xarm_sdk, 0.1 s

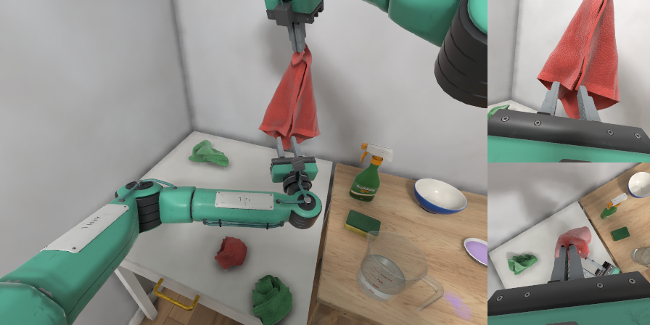R 764 16 1272, 41 -24 -88, -50 -86 0, 3. L 699 15 1037, 92 28 26, 28 -96 0, 30. Base. Head 12 38. Camera 141 19 1394, 77 16 -62, 21 -98 0
right.set_servo_cartesian([763.6, 16.0, 1271.7, 180.0, -28.1, -30.2])
right.set_gripper_position(26)
left.set_servo_cartesian([698.5, 14.8, 1036.7, 0.6, -74.8, -164.1])
left.set_gripper_position(233)
base.move(0.0, 0.0, 0.0)
head.move(12.0, 38.1)

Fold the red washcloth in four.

right.set_servo_cartesian([763.4, 15.9, 1271.7, 180.0, -28.1, -30.3])
right.set_gripper_position(29)
left.set_servo_cartesian([698.9, 15.2, 1036.6, 0.6, -74.8, -164.1])
